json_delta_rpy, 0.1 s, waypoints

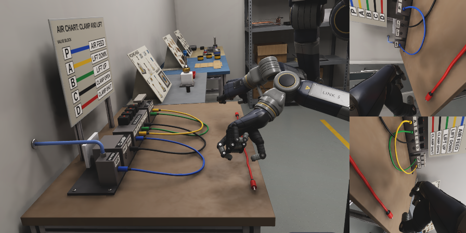R 361 -203 917, 7 -67 -74, 100 5 6, 29, tips 16 16 107, 16 77 107, 6 44 74, -10 40 66, -21 39 59. L 368 307 916, 8 67 -74, -100 6 -5, 29, tips 16 -17 107, 16 -77 107, 6 -44 74, -10 -41 66, -22 -39 59. Base. Camera 426 1006 1282, 14 -94 -32, -99 -11 -9

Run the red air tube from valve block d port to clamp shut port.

{"right": {"position": {"x": -20.1, "y": -19.1, "z": -29.5}, "rotation": {"roll": -0.3, "pitch": 0.4, "yaw": -2.4}, "thumb": {"thumb_x": 0.0, "thumb_y": -0.7, "thumb_z": -0.1}, "index": {"index_x": -0.2, "index_y": 0.8, "index_z": 0.1}, "middle": {"middle_x": 0.0, "middle_y": 0.0, "middle_z": 0.1}, "ring": {"ring_x": -0.1, "ring_y": -0.3, "ring_z": 0.2}, "little": {"little_x": 0.3, "little_y": 0.0, "little_z": 0.2}}, "left": {"position": {"x": -23.7, "y": 1.4, "z": -26.9}, "rotation": {"roll": 0.0, "pitch": 0.2, "yaw": 3.3}, "grip": 0.31, "thumb": {"thumb_x": -0.1, "thumb_y": 0.1, "thumb_z": -0.2}, "index": {"index_x": 0.2, "index_y": -1.0, "index_z": 0.1}, "middle": {"middle_x": 0.0, "middle_y": 0.2, "middle_z": -0.5}, "ring": {"ring_x": -0.1, "ring_y": 0.0, "ring_z": -0.3}, "little": {"little_x": 0.8, "little_y": -0.6, "little_z": 0.2}}, "base": {"forward": 0.0, "left": 0.1, "turn_left": 0.0}}
